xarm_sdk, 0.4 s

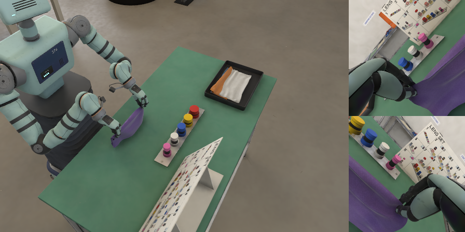R 498 -85 116, 13 0 -99, 99 -3 13, 0, tips 14 28 104, 19 39 104, 3 38 106. L 500 114 116, 14 0 -99, -99 3 -14, 0, tips 13 -32 105, 18 -43 106, 4 -42 106. Base. Camera 1078 -609 1103, -31 57 -76, 88 48 0
right.set_servo_cartesian([497.5, -84.6, 115.8, 172.5, -0.1, 88.2])
right.set_gripper_position(0)
right.move_thumb(13.5, 27.9, 104.1)
right.move_index(18.7, 38.7, 104.1)
right.move_middle(2.9, 37.6, 105.5)
left.set_servo_cartesian([499.6, 114.2, 116.0, -171.8, 0.1, -91.6])
left.set_gripper_position(0)
left.move_thumb(12.8, -31.8, 105.1)
left.move_index(18.1, -43.2, 105.7)
left.move_middle(4.1, -42.3, 106.0)
base.move(0.0, 0.0, 0.0)

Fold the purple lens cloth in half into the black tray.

right.set_servo_cartesian([507.7, -84.2, 146.5, 169.6, 0.0, 88.8])
right.move_thumb(13.1, 37.1, 101.4)
right.move_index(17.2, 33.0, 101.5)
right.move_middle(3.6, 34.4, 103.8)
left.set_servo_cartesian([508.8, 115.4, 147.8, -168.9, -0.1, -91.0])
left.move_thumb(13.7, -44.1, 101.1)
left.move_index(17.4, -35.6, 103.3)
left.move_middle(4.2, -37.9, 103.9)
base.move(0.0, -0.2, 0.0)
